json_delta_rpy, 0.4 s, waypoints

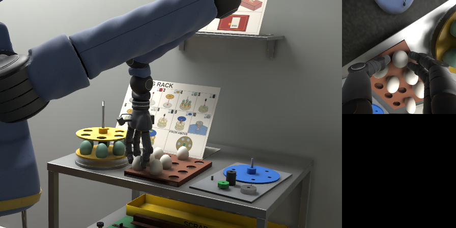R 583 34 856, 0 0 -100, 10 99 0, 45, tips 0 -34 177, 15 33 178, -15 33 178. Base. Camera -305 -1405 1358, 56 80 -20, 82 -57 4

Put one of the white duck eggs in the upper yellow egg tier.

{"arm": {"position": {"x": -0.5, "y": 0.2, "z": -9.9}, "rotation": {"roll": 0.1, "pitch": -0.1, "yaw": 0.0}, "grip": 0.15, "thumb": {"thumb_x": 0.0, "thumb_y": 4.4, "thumb_z": 0.0}, "index": {"index_x": 0.0, "index_y": -3.2, "index_z": 0.0}, "middle": {"middle_x": 0.0, "middle_y": -4.5, "middle_z": 0.2}}}
